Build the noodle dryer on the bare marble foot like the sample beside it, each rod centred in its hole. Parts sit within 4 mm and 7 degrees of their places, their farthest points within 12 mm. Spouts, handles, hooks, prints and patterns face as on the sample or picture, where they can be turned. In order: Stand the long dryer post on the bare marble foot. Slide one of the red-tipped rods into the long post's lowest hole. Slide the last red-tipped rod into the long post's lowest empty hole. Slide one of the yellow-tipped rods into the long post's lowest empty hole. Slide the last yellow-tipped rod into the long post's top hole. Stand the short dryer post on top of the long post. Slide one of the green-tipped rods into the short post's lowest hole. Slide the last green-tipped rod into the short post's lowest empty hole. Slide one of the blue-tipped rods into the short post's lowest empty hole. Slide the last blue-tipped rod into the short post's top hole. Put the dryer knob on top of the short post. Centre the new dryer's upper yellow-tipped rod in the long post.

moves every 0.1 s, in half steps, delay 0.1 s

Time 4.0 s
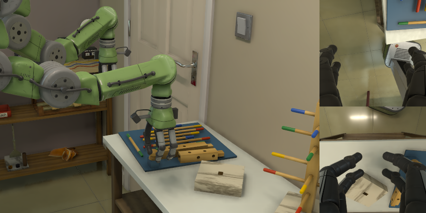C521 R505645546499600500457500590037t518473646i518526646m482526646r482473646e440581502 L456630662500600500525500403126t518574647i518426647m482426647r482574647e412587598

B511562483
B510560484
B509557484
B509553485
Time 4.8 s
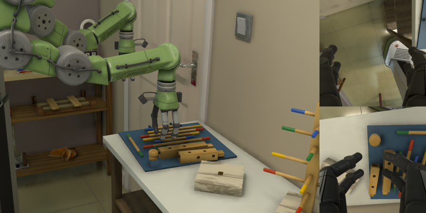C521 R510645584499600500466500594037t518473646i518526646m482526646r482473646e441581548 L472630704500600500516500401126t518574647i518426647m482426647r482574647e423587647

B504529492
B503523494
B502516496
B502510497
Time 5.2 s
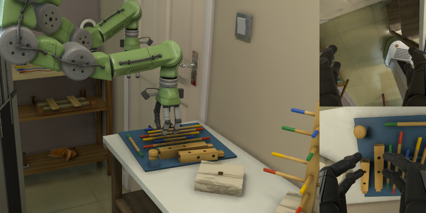C521 R511645592499600500468500595037t518473646i518526646m482526646r482473646e442581558 L475630713500600500514500401126t518574647i518426647m482426647r482574647e425587656

hold
hold
hold
hold
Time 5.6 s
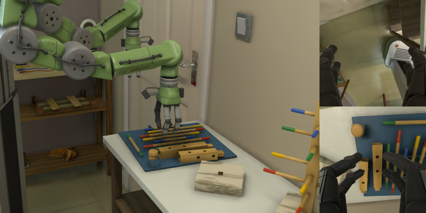C521 R511645592499600500468499595037t518473646i518526646m482526646r482473646e442581559 L476630713500600500513500401126t518574647i518426647m482426647r482574647e426587657

hold
hold
hold
hold
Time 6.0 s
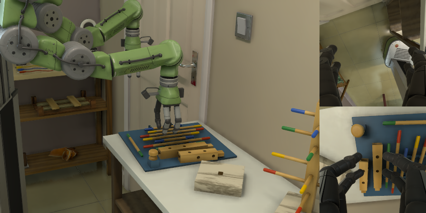C521 R511645593499600500468500595037t518473646i518526646m482526646r482473646e442581559 L476630713500600500514500401126t518574647i518426647m482426647r482574647e426587658

hold
R499514502
R498532509
R498554515
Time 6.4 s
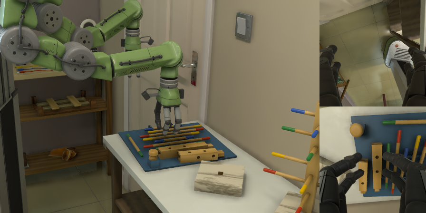C521 R511648593499600500468500595037t518473646i518526646m482526646r482473646e442581559 L476630713500600500514500401126t518574647i518426647m482426647r482574647e426587658

R499568517
R499568511501498498500
R499558504
R498546499
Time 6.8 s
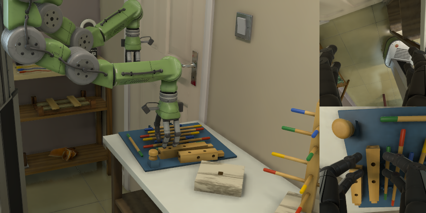C521 R511662597500600500467500594037t518473646i518526646m482526646r482473646e444586561 L476630713500600500514500401126t518574647i518426647m482426647r482574647e426587658

R497536497
R497524497
R499514498
hold
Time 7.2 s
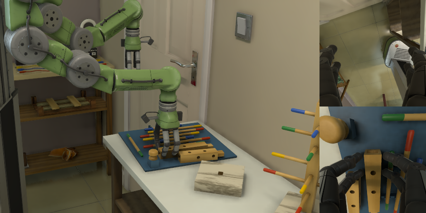C521 R511668596500600500467500594037t518473646i518526646m482526646r482473646e445587561 L476630713500600500514500401126t518574647i518426647m482426647r482574647e426587658

R498502499
R498502499t500502500i500498500m500499501r500502500
Rt500505500i500496500m500497501r500504500
Rm500497501
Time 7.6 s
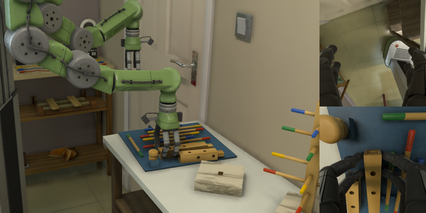C521 R511669596500600501467499594033t518475646i518525646m482524646r482475646e445588561 L476630713500600500514500401126t518574647i518426647m482426647r482574647e426587658

Rt500505500i500496500m500496500r500504500
Rt500505500i500496500m500495500r500504500
Rt500499500i500501500m500500501r500504500
Rt500506498i500491498m500490497r500509498
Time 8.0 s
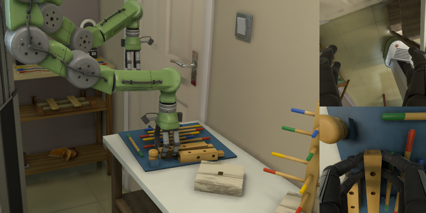C521 R511669597500600501467499594029t518478647i518523646m482522647r482478647e445588561 L476630713500600500514500401126t518574647i518426647m482426647r482574647e426587658

Rt500520491i500472488m500472487r500526488
Rt500531484i500458476m500457475r500541476
Rt500533482i500455472m500455471r500544472
Ri500456473
R498490499m500456472r500543474
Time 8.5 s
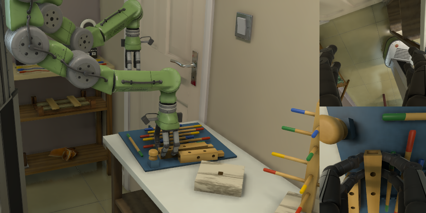C521 R511669596500600501467499594023t518481645i518520646m482520646r482480645e445588561 L476630713500600500514500401126t518574647i518426647m482426647r482574647e426587658

R498482499
R499468498t500531483
R499456498
R499448498
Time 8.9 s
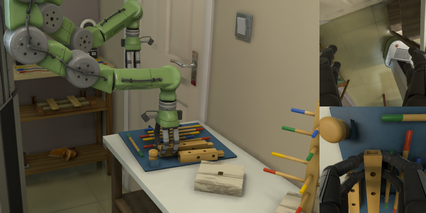C521 R511666596500600501467499594023t518481645i518520646m482520646r482480645e444587561 L476630713500600500514500401126t518574647i518426647m482426647r482574647e426587658

R498452499
R499462498
R498478499
R499488498
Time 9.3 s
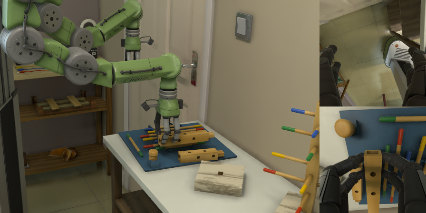C521 R511656596500600501467499594023t518481645i518520646m482520646r482480645e443585560 L476630713500600500514500401126t518574647i518426647m482426647r482574647e426587658

hold
hold
R498498499
hold
R501492496494496500500
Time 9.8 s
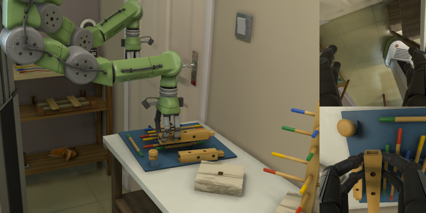C521 R511655596500600500467500594023t518481645i518520646m482520646r482480645e443584560 L476630713500600500514500401126t518574647i518426647m482426647r482574647e426587658

R506486492485488498500
R513476488475474499500
R520468482464464498500
R525460478458460497500e527458538 Le500502500
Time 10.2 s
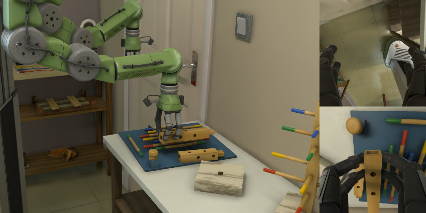C521 R514652594501599487455512589023t518481645i518520646m482520646r482480645e447580565 L476630713500600500514500401126t518574647i518426647m482426647r482574647e426587658

R523460477454456499500
R525458476454456499500
R524462475454456499500
R524462475453454497500
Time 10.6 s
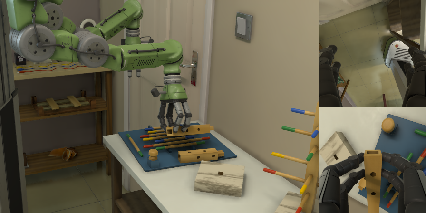C521 R520644589511590458431538562023t518481645i518520646m482520646r482481645e451573572 L476630713500600500514500401126t518574647i518426647m482426647r482574647e426587658

R523464473453454497500e495502520
R525464472454456499500e491508513
R525466470454456499500e487518504
R525468470453456497500e481518497
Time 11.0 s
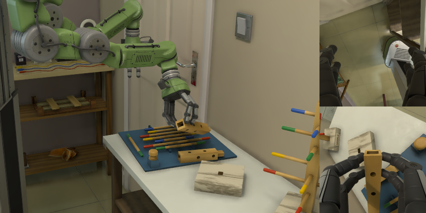C521 R525637583527574439419552526023t518481645i518520646m482520646r482481645e449573574 L476630713500600500514500401126t518574647i518426647m482426647r482574647e426587658

R526470468453456497500
R526470468453456497500
R526472466454456499500
R527474463454454499500
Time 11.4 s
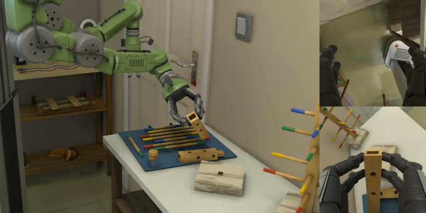C521 R532630577550551430418554481023t518481645i518520646m482520646r482481645e444577572 L476630713500600500514500401126t518574647i518426647m482426647r482574647e426587658

R529474463453454497500
R529476463453456497500
R530476460453456497500
R530480460453454497500
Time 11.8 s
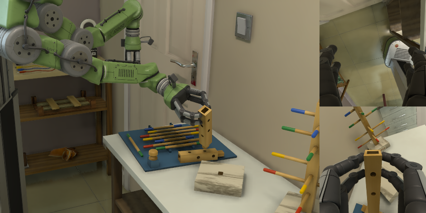C521 R540623569575524438434538435023t518481645i518520646m482520646r482481645e435582561 L476630713500600500514500401126t518574647i518426647m482426647r482574647e426587658

R530482458454454499500
R532484458456456498500
R530488460458458497500
R522502467466466497500
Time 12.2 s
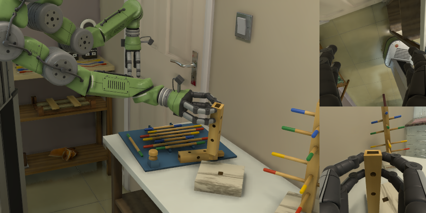C521 R547619562590508457457516411023t518481645i518520646m482520646r482481645e428584553 L476630713500600500514500401126t518574647i518426647m482426647r482574647e426587658

R514514475477476498500
R509516487489488499500
R503514495
R499508498
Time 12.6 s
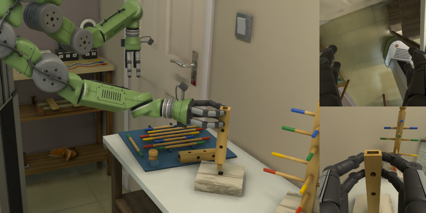C521 R551621558596501474474499404023t518481645i518520646m482520646r482481645e425587549 L476630713500600500514500401126t518574647i518426647m482426647r482574647e426587658

hold
hold
R497500497
R497502497499500498500
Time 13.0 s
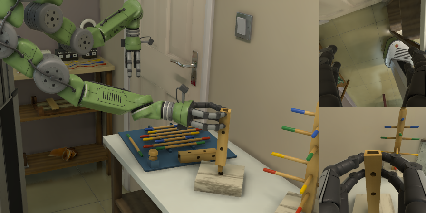C521 R551622558596501474474499404023t518481645i518520646m482520646r482481645e426588549 L476630713500600500514500401126t518574647i518426647m482426647r482574647e426587658

R499504496
R499506498
R499508498
R498512499
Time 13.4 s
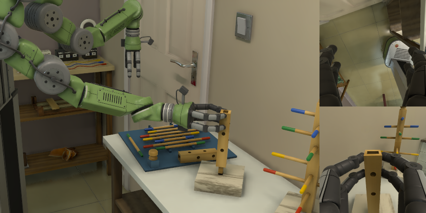C521 R551624558596500474474499404023t518481645i518520646m482520646r482481645e426589549 L476630713500600500514500401126t518574647i518426647m482426647r482574647e426587658

R498512499
R498512499t500530485i500456472
R495516497
R497516497
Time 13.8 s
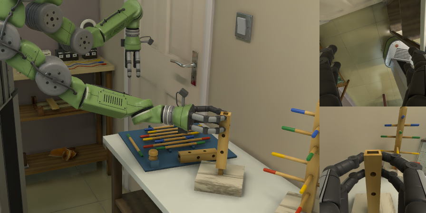C521 R551625558597499474474499404023t519481645i518520646m482520646r482481645e427589550 L476630713500600500514500401126t518574647i518426647m482426647r482574647e426587658

R497516497
hold
hold
R497516497
R496520495
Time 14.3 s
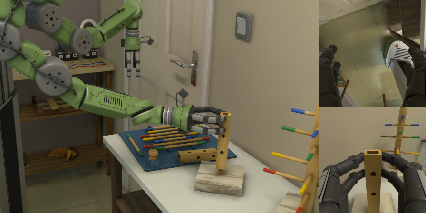C521 R551625558596499474474499404023t519481645i518520646m482520646r482481645e427590550 L476630713500600500514500401126t518574647i518426647m482426647r482574647e426587658

R496524495
R495530495501500504500
R495538495
R495542495t500532483i500456473
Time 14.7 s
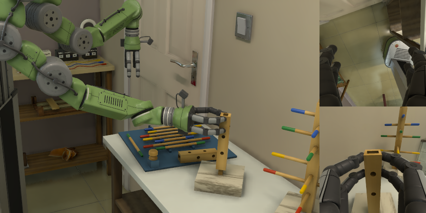C521 R551626558596499474474499404023t519481645i518520645m482520646r482481645e428590550 L475630713500600500514500401126t518574647i518426647m482426647r482574647e426587658

R496546495
R496552493502498506500
R496550493
R494544493
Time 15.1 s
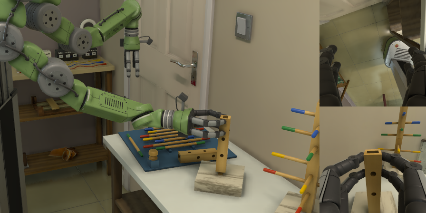C521 R551629558597498474474499403023t519481645i518520646m482520646r482481645e429591551 L475630713501600500514500401126t518574647i518426647m482426647r482574647e426587658

hold
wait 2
R494536493
R496540493504500505500
R494544493
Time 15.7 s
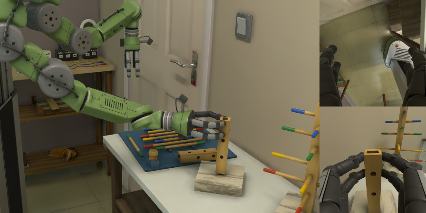C521 R551630558597499474474499403023t519481645i518520646m482520646r482481645e429592551 L475630713500600500514500401126t518574647i518426647m482426647r482574647e426587658

R493546491
R493544491
R494540493
hold
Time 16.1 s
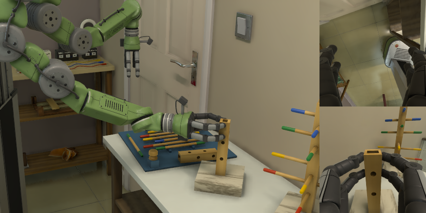C521 R551631558597499474474500403023t519481645i518520646m482520646r482481645e430592551 L475630713500600500514500401126t518574647i518426647m482426647r482574647e426587658

R494542493
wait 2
R494538493
R494536493
R495530495501500504500
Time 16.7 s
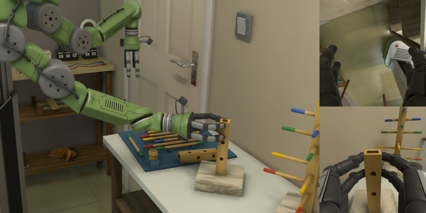C521 R551631558597499474474500403023t519481645i518520646m482520646r482481645e430592551 L475630713500600500514500401126t518574647i518426647m482426647r482574647e426587658

R495522495
R495516497502500501500
R495510497
R495506497500500500500
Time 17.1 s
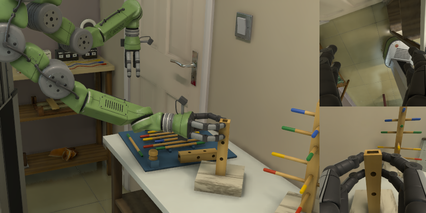C521 R551631558597499474474500403023t519481645i518520646m482520646r482481645e429592551 L476630713500600500514500401126t518574647i518426647m482426647r482574647e426587658

R498504499
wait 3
Rt500517493i500475490m500475490r500524490
Rt500501500i500499500m500499500r500501500
Rt500499500i500501500m500501500r500499500
Rt500499500i500501500m500501500r500499500
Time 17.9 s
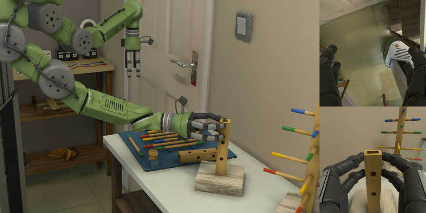C521 R551631558597499474474500403027t519479646i518523646m482523646r482479646e429592550 L476630713500600500514500401126t518574647i518426647m482426647r482574647e426587658

Rt500498500i500501500m500501500r500499500
Rt500498500i500501500m500501500r500498500
Rt500494500i500505500m500505500r500493500
Ri500505500m500505500
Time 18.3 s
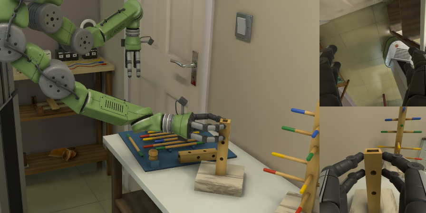C521 R551632558597499474474500403033t519476646i518525646m482525646r482476646e429592550 L476630713500600500514500401126t518574647i518426647m482426647r482574647e426587658

Rt500496500
Rt500498500
R494498500r500499501
R487500499
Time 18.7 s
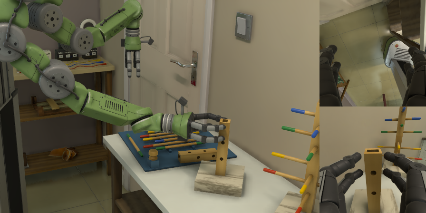C521 R551631558597499474474500403041t519472646i518529646m482529646r482471646e429592550 L476630713500600500514500401126t518574647i518426647m482426647r482574647e426587658

R476500503
R463500508
R455500511
R453500509
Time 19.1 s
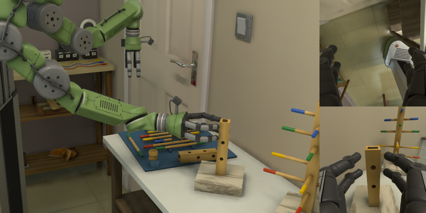C521 R544631559597499474474500403041t519472646i518529646m482529646r482471647e423592549 L476630713500600500514500401126t518574647i518426647m482426647r482574647e426587658

R458500508
R471500506
R484500502
hold
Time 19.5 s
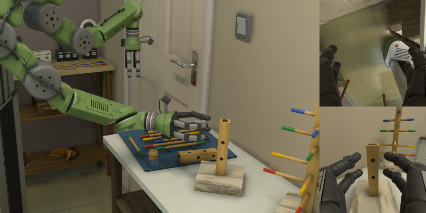C521 R538632561597499474474500403041t519472646i518529646m482529646r482471647e419592548 L476630713500600500514500401126t518574647i518426647m482426647r482574647e426587658

hold
hold
hold
B501502500
B502507500
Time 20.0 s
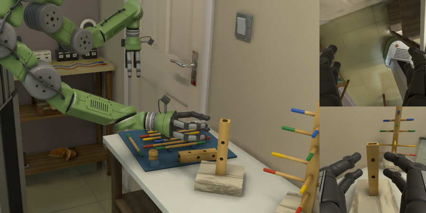C521 R538632561597499474474500403041t519472646i518529646m482529646r482471647e419592548 L476630713500600500514500401126t518574647i518426647m482426647r482574647e426587658

B502511500
B502509500
hold
hold
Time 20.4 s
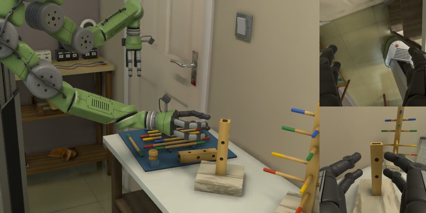C521 R539632564597499474474500403041t519472646i518529646m482529646r482471647e420592551 L477630716500600500513500401126t518574647i518426647m482426647r482574647e427587661

hold
hold
R497498497
hold
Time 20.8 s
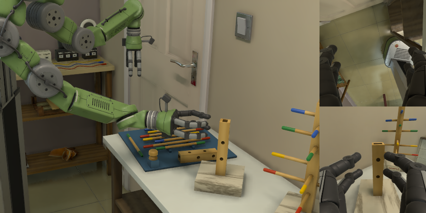C521 R539632564597499474474500403041t519472646i518529646m482529646r482471647e420592551 L477630716500600500514500401126t518574647i518426647m482426647r482574647e427587661

hold
hold
hold
hold
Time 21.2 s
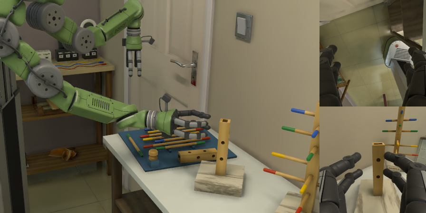C521 R539632565597499474474500403041t519472646i518529646m482529646r482471647e420592551 L477630717500600500514500401126t518574647i518426647m482426647r482574647e427587661

R494502502506506500500
R491504511515514500500
R488508524527524501500
R483514536537534500500t500502501i500497500m500497500r500503500
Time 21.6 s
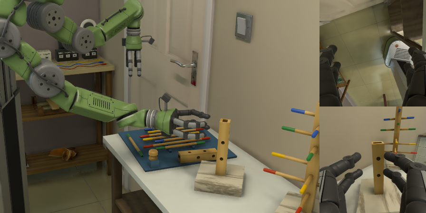C521 R538632565595500470470504405041t519472646i518529646m482529646r482471647e421592552 L477630716500600500514500401126t518574647i518426647m482426647r482574647e427587661

R478518541544542502500t500507501i500492500m500492500r500509500
R477520544547544503500t500511500i500488500m500488500r500512500
R477520544547546503500t500506500i500495500m500495500r500505500
R477520542549546503500t500510497i500487496m500487496r500514496
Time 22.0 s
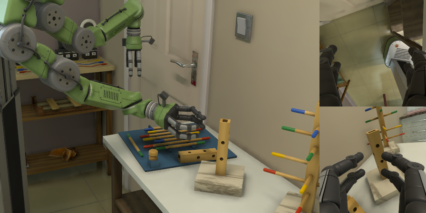C521 R533637574582516444443533425024t519480647i518520647m482520647r482480647e433590566 L477630717500600500514500401126t518574647i518426647m482426647r482574647e427587661

R478518540549546503500t500502500i500498500m500498500r500503500
R480518539549546503500t500504499i500494499m500494499r500506498
R480518539549544503500t500515494i500480491m500480491r500520491
R478518540549544503500t500501500i500499500m500499500r500501500
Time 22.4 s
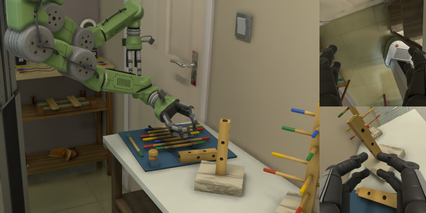C521 R529641582563535431425550457015t519484646i518515646m482515645r482486646e441586575 L477630717500600500514500401126t518574647i518426647m482426647r482574647e427587661

R477516538549544503500t500507497i500489496m500489496r500511496
R479516537549546503500t500493503i500509505m500508504r500491504
R479518535549546503500
R479518535549544503500
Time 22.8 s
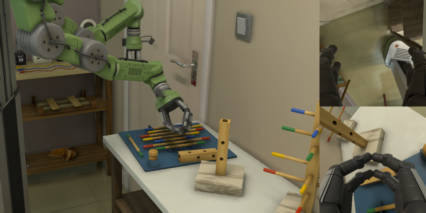C521 R524646590539561431417556502000t519491644i518506643m482507644r482493644e448581582 L477630717500600500514500401126t518574647i518426647m482426647r482574647e427587661

R479518535549544503500i500504501
R479520535549544503500
R477518536549544503500
R476520534548544501500
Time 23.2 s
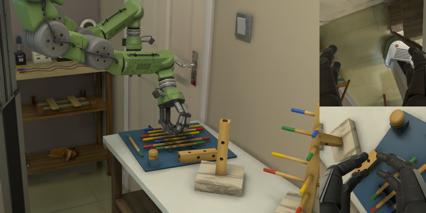C521 R519652600516585450427544552013t519485646i518515647m482514646r482485646e452581581 L477630717500600500514500401126t518574647i518426647m482426647r482574647e427587661

R476520532548544501500
R478520531549544503500
R478520531546542501500
R479518529542540503500
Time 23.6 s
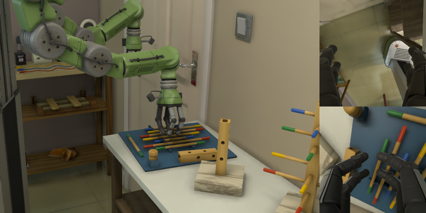C521 R514656609503598479449519584014t519485646i518515647m482515646r482485646e450586575 L477630717500600500514500401126t518574647i518426647m482426647r482574647e427587661

R483514521534530501500
R489508513523518500500
R493504504510508499500
R496502499
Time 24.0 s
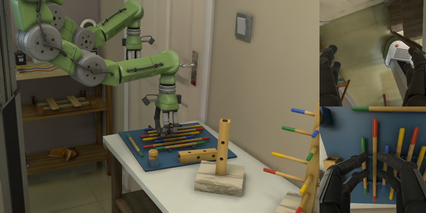C521 R511659613500600499465501594014t519485646i518515647m482515646r482485646e447590571 L477630717500600500514500401126t518574647i518426647m482426647r482574647e427587661

hold
hold
hold
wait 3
R499500498
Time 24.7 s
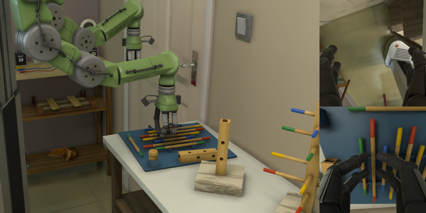C521 R511659614500600500466500594014t519485646i518515647m482515646r482485646e447590570 L477630717500600500514500401126t518574647i518426647m482426647r482574647e427587661

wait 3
R498504499
R498512499
R498522499502500499500
R498530499
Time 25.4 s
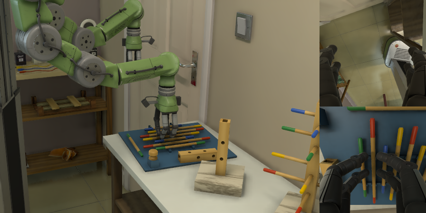C521 R511661614500600499466501594014t519485646i518515647m482515646r482485646e447590571 L477630717500600500514500401126t518574647i518426647m482426647r482574647e427587661

R498534499
R498530501
R498524499
R498514499
